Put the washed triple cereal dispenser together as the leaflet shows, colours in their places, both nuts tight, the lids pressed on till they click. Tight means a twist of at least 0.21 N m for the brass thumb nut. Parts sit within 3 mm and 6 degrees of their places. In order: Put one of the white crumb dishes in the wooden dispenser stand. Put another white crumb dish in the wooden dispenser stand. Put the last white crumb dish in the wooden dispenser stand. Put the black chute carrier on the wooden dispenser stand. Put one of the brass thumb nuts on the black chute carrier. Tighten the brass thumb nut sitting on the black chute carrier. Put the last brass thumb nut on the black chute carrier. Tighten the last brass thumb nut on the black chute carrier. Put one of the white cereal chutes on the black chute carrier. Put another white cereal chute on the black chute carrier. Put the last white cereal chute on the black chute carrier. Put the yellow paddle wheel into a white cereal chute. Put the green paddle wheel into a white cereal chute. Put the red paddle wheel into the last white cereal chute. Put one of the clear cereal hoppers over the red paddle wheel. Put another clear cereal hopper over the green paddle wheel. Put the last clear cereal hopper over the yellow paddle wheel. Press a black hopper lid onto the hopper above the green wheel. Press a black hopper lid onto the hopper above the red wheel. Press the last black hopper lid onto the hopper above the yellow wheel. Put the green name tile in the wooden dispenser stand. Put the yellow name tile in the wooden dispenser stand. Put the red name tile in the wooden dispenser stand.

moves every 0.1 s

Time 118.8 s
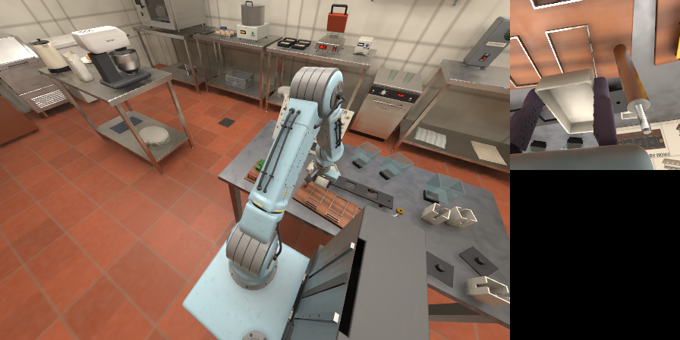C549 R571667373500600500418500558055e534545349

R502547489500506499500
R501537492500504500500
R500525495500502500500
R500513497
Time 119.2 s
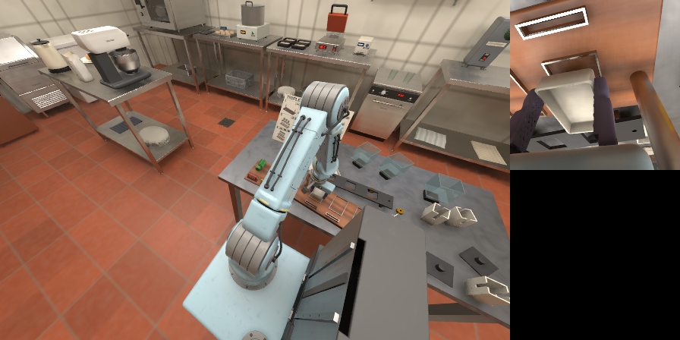C549 R571682370500600500422500562055e543555353

hold
hold
hold
R499505501
R499509501
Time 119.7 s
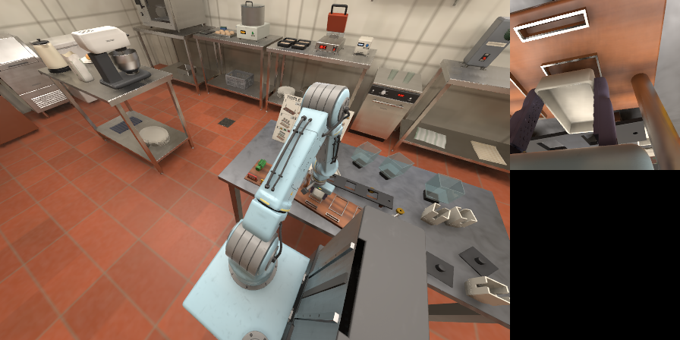C549 R571683370500600500421500562055e544556354

R499510501
R500507500
R500506500
R500505500
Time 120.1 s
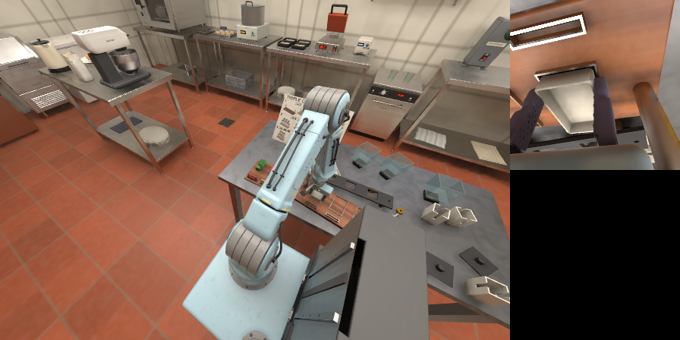C549 R571686370500600500421500562055e545559355

R500503500
hold
hold
R500501500500501500514
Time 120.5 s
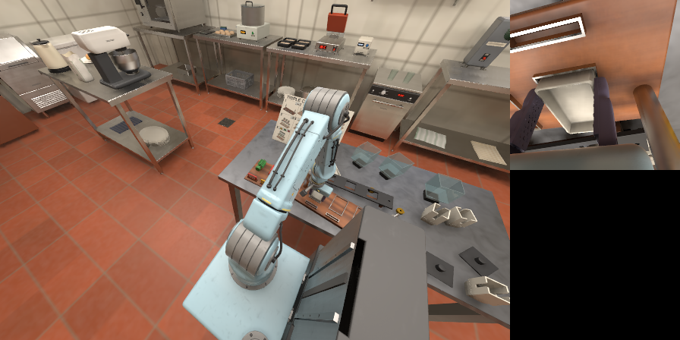C549 R571687370500600500422500562055e546559355

R500501500500501500511
hold
hold
R500496500
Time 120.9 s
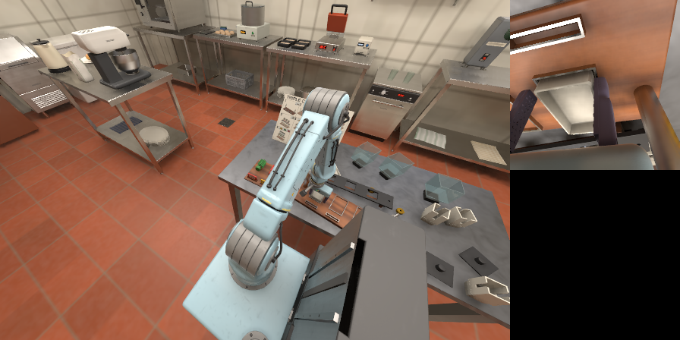C549 R571687370500600499422500563066e546560355

R499490501
R499484502
R499478502500502501500
R501477504500506500504
